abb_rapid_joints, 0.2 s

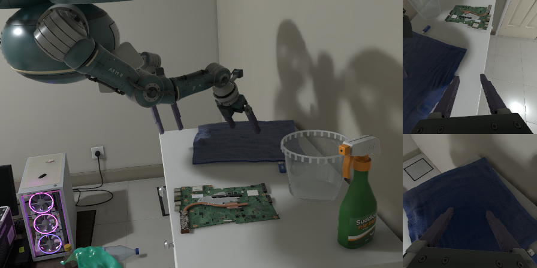R joints 41 -16 -16 51 9 -63 161, 488 41 1001, 42 35 -84, 64 -77 0, 80. L joints 15 51 -45 122 -115 56 -30, 266 66 1019, 15 -63 -76, -97 -23 0, 50. Torso joints 738. Camera 124 -1236 1512, 16 91 -37, 98 -20 -6
T_ROB_R: MoveAbsJ [40.8,-16.5,-15.9,50.9,8.8,-62.8,160.5], vmax, fine, tool0;
T_ROB_R: g_MoveTo 80.0;
T_ROB_L: MoveAbsJ [15.4,51.0,-45.1,122.2,-115.2,55.8,-29.7], vmax, fine, tool0;
T_ROB_L: g_MoveTo 49.6;
Set_torso [737.7];

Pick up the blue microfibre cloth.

T_ROB_R: MoveAbsJ [41.3,-16.7,-15.5,45.7,9.1,-58.3,159.5], vmax, fine, tool0;
